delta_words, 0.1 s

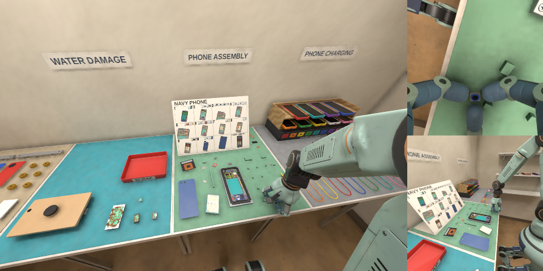R 297 574 253, -1 100 -1, 2 1 100, 17, tips 0 -16 133, 15 8 133, -15 8 132. Base. Camera 576, 0 64 77, 100 0 0

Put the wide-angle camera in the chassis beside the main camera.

R right 0 close 9t500505500i496498500m504498500 B500500500
